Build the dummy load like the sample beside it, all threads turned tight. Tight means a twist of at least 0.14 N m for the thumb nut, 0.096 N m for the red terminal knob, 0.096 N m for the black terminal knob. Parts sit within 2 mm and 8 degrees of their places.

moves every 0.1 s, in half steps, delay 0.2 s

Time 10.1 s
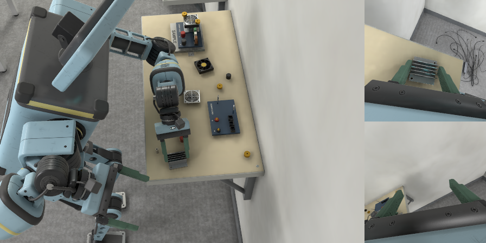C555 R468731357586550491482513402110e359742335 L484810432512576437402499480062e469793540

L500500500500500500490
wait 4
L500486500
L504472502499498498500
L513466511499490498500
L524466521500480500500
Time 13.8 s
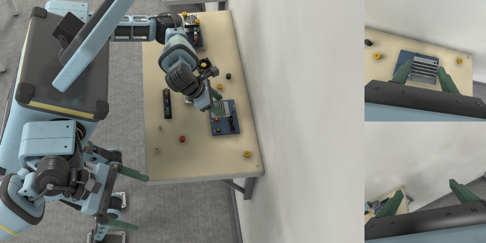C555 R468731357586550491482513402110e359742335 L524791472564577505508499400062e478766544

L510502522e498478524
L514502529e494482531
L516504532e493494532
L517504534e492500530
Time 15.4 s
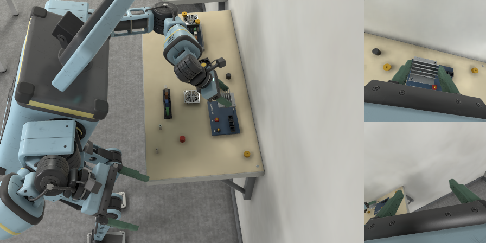C555 R468731357586550491482513402110e359742335 L530796486564576504508499400062e474765557

hold
L500502500
L500506500
L498510501
L498514501
L500510500
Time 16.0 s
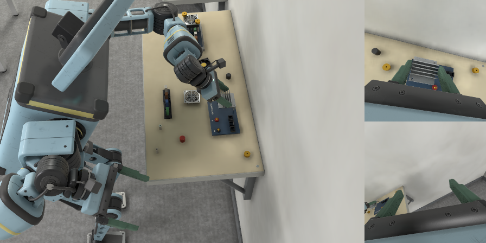C555 R468731357586550491482513402110e359741335 L531797486565576504508499400062e474766557

hold
hold
hold
L500516500
L500532500
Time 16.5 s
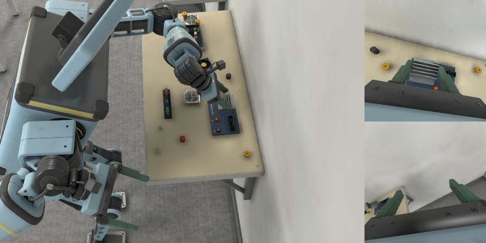C555 R468731357586550491482513402110e359741335 L530799486564576504508499400062e474767557

L500536500
L500528500
L498520501
L498514501
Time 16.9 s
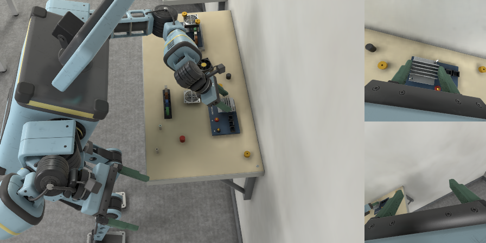C555 R468731357586550491482513402110e359742335 L530804486564576504508499400062e473770557

L500508500
L500504500
hold
hold
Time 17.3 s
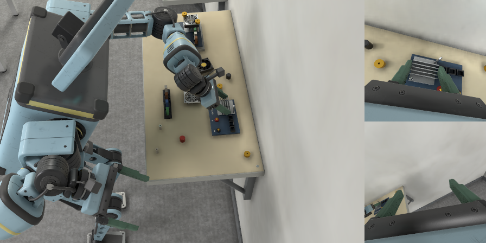C555 R468731357586550491482513402110e359741335 L530807486564576504508499400062e473772557

L497500499502502499500
L493500499
L488500500
L486500499
L485500497
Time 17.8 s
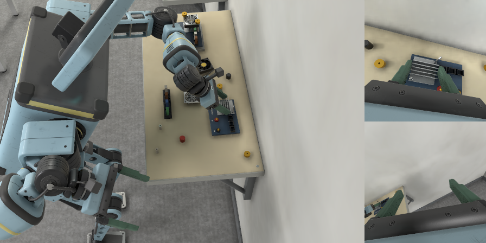C555 R468731357586550491482513402110e359741335 L530807486565576504507499400062e472772558

L486500496
L489500497
hold
L495502499
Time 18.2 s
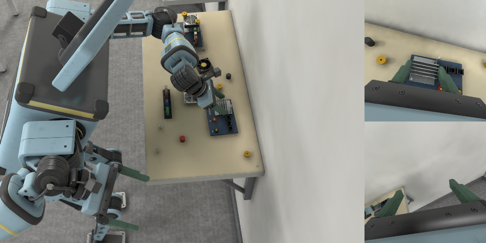C555 R468731357586550491482513402110e359741335 L527807486565576504508499400062e472772558

L497502499501500502510
L497502499501500502508
hold
hold
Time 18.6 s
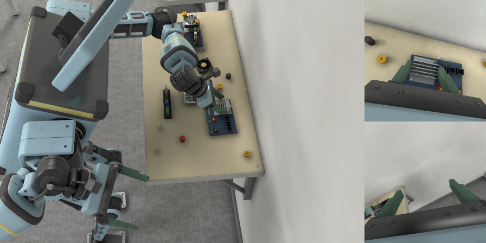C555 R468731357586550491482513402110e359741335 L527808486565576505508500400068e472772558

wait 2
L495488499
L487474498
L483458498e506474503
L477446497499502503500
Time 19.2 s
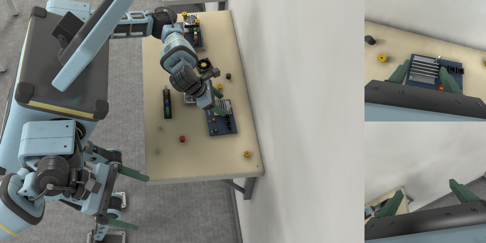C555 R468731357586550491482513402110e359742335 L526807485565576505508500400070e472772558

L464440486498504513500
L455442473498508522474
L443456461500512528500e516452472
L434474453499512531500e516438468
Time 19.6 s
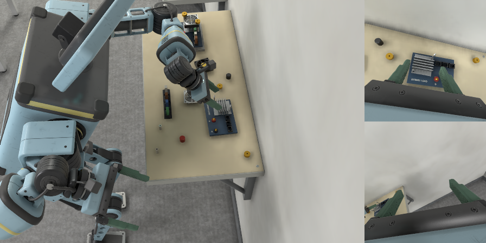C555 R468731357586550491482513402110e359742335 L520796484562579503506499400070e474766558

L428490447500512532500e515440462
L427502445501512534500e513450458
L428512447501512534500e511476455
L431520447503512533500e510500453
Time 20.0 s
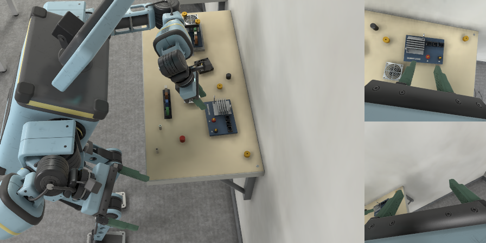C555 R468731357586550491482513402110e359741335 L506789474543590498498499400044e477754551

L433528451502512531500e508498454
L438532455503510530500e507498459
L449530462503508526500
L460528470503508521500
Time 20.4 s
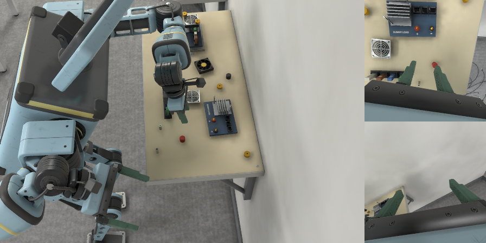C555 R468731357586550491482513402110e359741335 L491794463519598498489500401044e479751541

L471526482502506515500
L481520488501504511500
L492510493
hold
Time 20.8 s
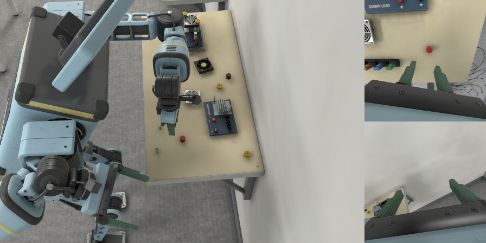C555 R468731357586550491482513402110e359742335 L481800456503600500483500401044e480754533

hold
L509512500498500501496
L520526498
L526536497
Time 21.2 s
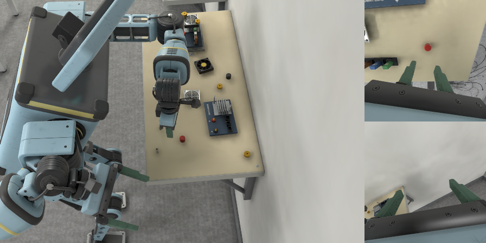C555 R468731357586550491482513402110e359742335 L480801455500600500482500402044e480755532

L528538496
L525538495
L523536496
L517528497
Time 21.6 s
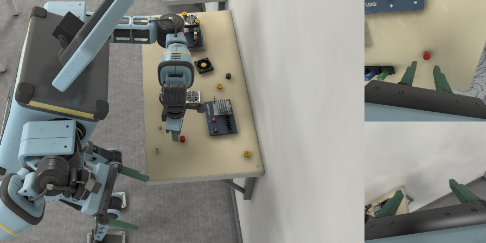C555 R468731357586550491482513402110e359742335 L485808455500600499482499402040e480759532

L509518500
L503508498
hold
L500500500
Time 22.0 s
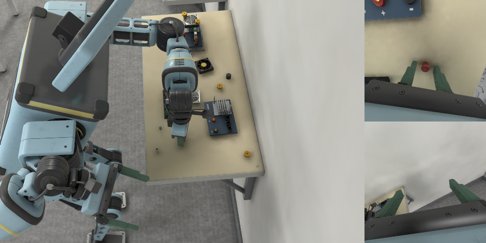C555 R468731357586550491482513402110e359742335 L489814454500600499482499402040e480762531

L500500500500500500460
hold
hold
hold
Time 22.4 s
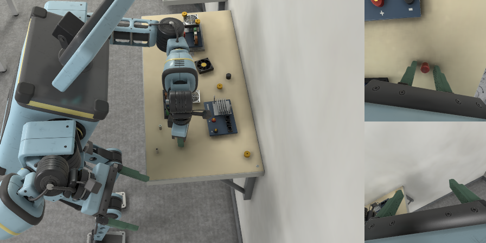C555 R468731357586550491482513402110e359742335 L489815454500600499482499402035e480762531

hold
hold
L501484502
L505470504
L521462516
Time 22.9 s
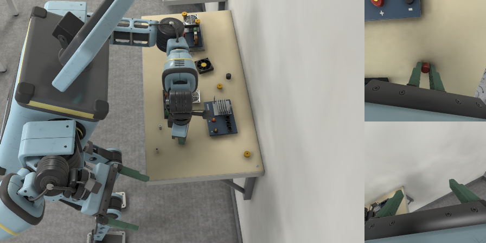C555 R468731357586550491482513402110e359742335 L489815454500600499482499402019e480762531

L538464531
L558472545
L571484552
L568492551
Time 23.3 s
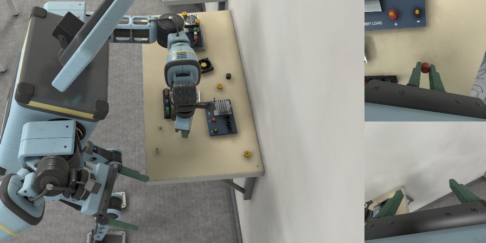C555 R468731357586550491482513402110e359742335 L494807457500600499482499402019e480758534

L557496543
L541498532
L528500521
L515502510
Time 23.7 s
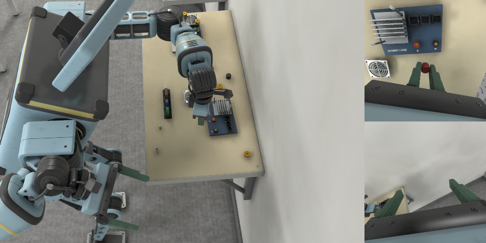C555 R468731357586550491482513402110e359742335 L508805468500600499482499402019e479756540

hold
L500500500
hold
L501500502
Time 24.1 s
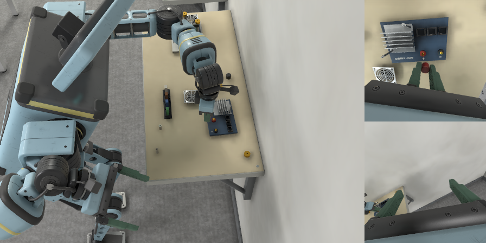C555 R468731357586550491482513402110e359742335 L512805471500600499482500402019e479756541

L506502503
L513504502
L515504503
L517504506
L517506506
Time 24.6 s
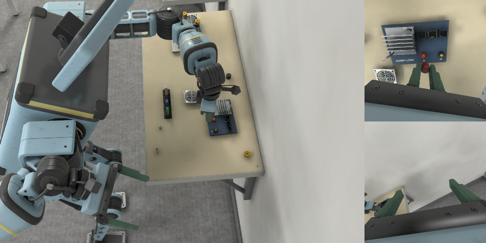C555 R468731357586550491482513402110e359742335 L514805471500600499482500402019e479756541

L515506503
L510506501
L505506501
L503508501
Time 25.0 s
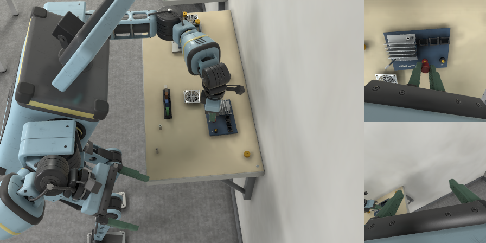C555 R468731357586550491482513402110e359742335 L517806472500600500482500402019e479757540

L501510502
L500512500
L500512500
L500508500
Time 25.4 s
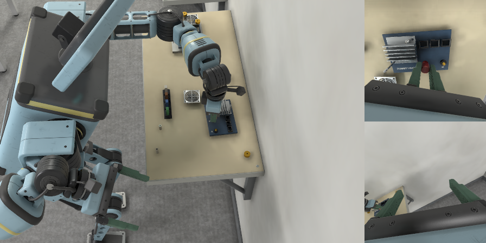C555 R468731357586550491482513402110e359742335 L518808473501600499482500402019e479757540

L500504500
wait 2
L500504500500542500500
L500502500500584500500
L500502500500600500500
